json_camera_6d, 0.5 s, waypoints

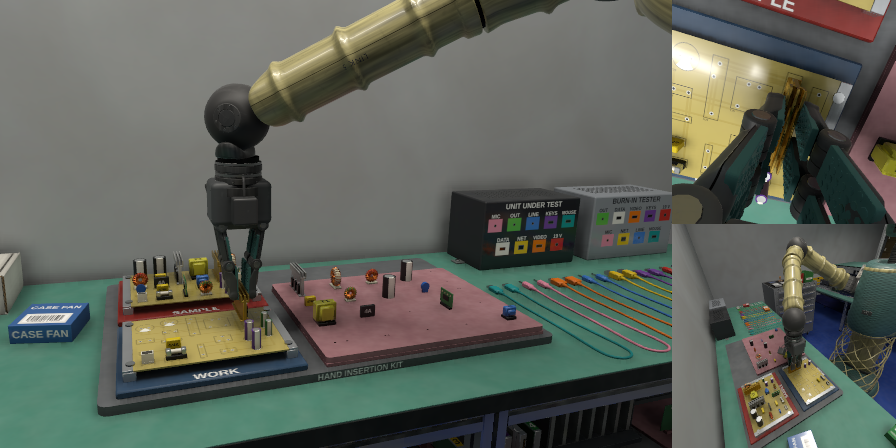R -137 83 781, -3 97 23, 94 -5 34, 11. Camera 359, 3 -97 -23
{"arm": {"position": [-0.137, 0.083, 0.781], "rotation": [-0.347, -0.222, 0.911, 0.937, -0.053, 0.344], "gripper": 0.011}}

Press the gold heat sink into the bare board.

{"arm": {"position": [-0.136, 0.088, 0.782], "rotation": [-0.350, -0.224, 0.909, 0.936, -0.054, 0.347], "gripper": 0.000}}
